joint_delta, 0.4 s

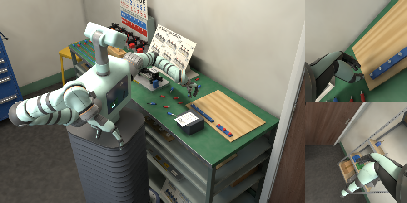R joints 44 126 -11 98 150 -94 42, 356 -433 504, 0 0 -100, 100 0 0, 81, tips 13 -10 103, 18 89 104, 3 90 105. L joints -13 66 3 134 73 -128 142, 298 462 88, -1 0 -100, -38 -93 0, 18, tips 13 -24 105, 20 -54 105, 6 -54 105. Torso joints 311. Base. Camera 901 -1060 1284, -40 69 -60, 88 48 -4

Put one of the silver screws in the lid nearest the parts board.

R498500504497502498500500 L519473452480443527488501t500499500i500501500m500500500 T499 B500500500
